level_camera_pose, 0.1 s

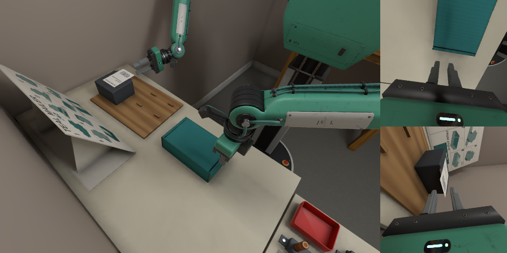R -211 529 770, -83 18 -52, -12 -98 -15, 30. L 134 485 288, -1 100 0, 65 0 76, 19. Base. Camera 626, 5 77 64, 100 -6 0
R447632442417518448488402485030 L534621322499600500565500576019 B500500500

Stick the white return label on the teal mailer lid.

R446632442
